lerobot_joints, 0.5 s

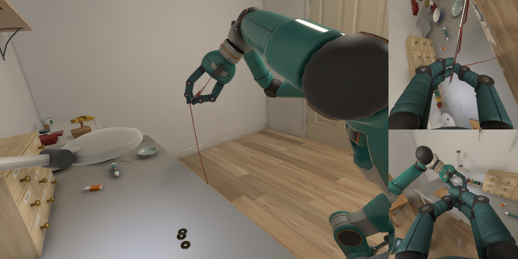R joints 102 60 -8 97 118 -70 73, 526 -73 412, 12 97 -19, 99 -12 0, 0, tips 0 3 143, 12 0 145, -12 -2 145. L joints 138 76 -66 112 -103 83 -101, 607 154 294, 73 -11 -68, -68 -22 -70, 0, tips 0 6 144, 12 -4 146, -12 -6 147. Torso joints 270. Camera 418 726 395, 31 -90 -30, -95 -29 -13
{"right_j1.pos": 101.7, "right_j2.pos": 60.5, "right_j3.pos": -8.3, "right_j4.pos": 96.6, "right_j5.pos": 118.0, "right_j6.pos": -70.3, "right_j7.pos": 72.7, "right_grip.pos": 0, "right_thumb_x.pos": 0.0, "right_thumb_y.pos": 2.8, "right_thumb_z.pos": 142.7, "right_index_x.pos": 11.5, "right_index_y.pos": -0.2, "right_index_z.pos": 144.9, "right_middle_x.pos": -11.5, "right_middle_y.pos": -1.7, "right_middle_z.pos": 145.1, "left_j1.pos": 138.0, "left_j2.pos": 76.5, "left_j3.pos": -65.6, "left_j4.pos": 112.1, "left_j5.pos": -103.3, "left_j6.pos": 83.4, "left_j7.pos": -101.4, "left_grip.pos": 0, "left_thumb_x.pos": 0.0, "left_thumb_y.pos": 6.1, "left_thumb_z.pos": 144.1, "left_index_x.pos": 11.5, "left_index_y.pos": -4.0, "left_index_z.pos": 146.4, "left_middle_x.pos": -11.5, "left_middle_y.pos": -5.8, "left_middle_z.pos": 146.9, "t1.pos": 270.4}

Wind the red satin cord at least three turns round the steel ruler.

{"right_j1.pos": 121.2, "right_j2.pos": 47.1, "right_j3.pos": -16.1, "right_j4.pos": 53.5, "right_j5.pos": 118.9, "right_j6.pos": -88.5, "right_j7.pos": 47.7, "right_grip.pos": 0, "right_thumb_x.pos": 0.0, "right_thumb_y.pos": 26.7, "right_thumb_z.pos": 124.8, "right_index_x.pos": 11.5, "right_index_y.pos": -21.7, "right_index_z.pos": 131.7, "right_middle_x.pos": -11.5, "right_middle_y.pos": -23.6, "right_middle_z.pos": 131.2, "left_j1.pos": 142.5, "left_j2.pos": 79.2, "left_j3.pos": -63.6, "left_j4.pos": 126.0, "left_j5.pos": -98.2, "left_j6.pos": 89.5, "left_j7.pos": -89.8, "left_grip.pos": 0, "left_thumb_x.pos": 0.0, "left_thumb_y.pos": -22.4, "left_thumb_z.pos": 124.7, "left_index_x.pos": 11.5, "left_index_y.pos": 20.2, "left_index_z.pos": 132.0, "left_middle_x.pos": -11.5, "left_middle_y.pos": 19.5, "left_middle_z.pos": 131.9, "t1.pos": 270.0}
